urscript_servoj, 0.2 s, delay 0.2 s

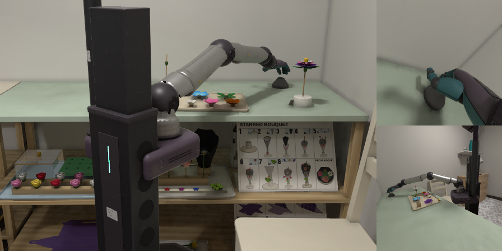R joints -1 71 5 27 -7 19 2, 930 50 822, 43 2 -90, 90 4 43, 21, tips 73 71 89, 21 104 125, 4 111 124, -13 106 122, -29 103 103. Torso joints 486. Base. Camera -875 -860 1243, 74 59 -31, 63 -78 1
servoj([-0.0152, 1.2437, 0.0929, 0.4780, -0.1241, 0.3274, 0.0385])
rq_move(199)
set_thumb([0.073, 0.071, 0.089])
set_index([0.021, 0.104, 0.125])
set_middle([0.004, 0.111, 0.124])
set_ring([-0.013, 0.106, 0.122])
set_little([-0.029, 0.103, 0.103])
set_torso([0.486])
set_base([0.000, 0.000, 0.0000])

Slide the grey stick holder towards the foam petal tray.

servoj([-0.0184, 1.3314, 0.0953, 0.3994, -0.1226, 0.3024, 0.0335])
set_thumb([0.073, 0.071, 0.088])
set_little([-0.028, 0.104, 0.102])
set_base([0.000, 0.000, -0.0001])
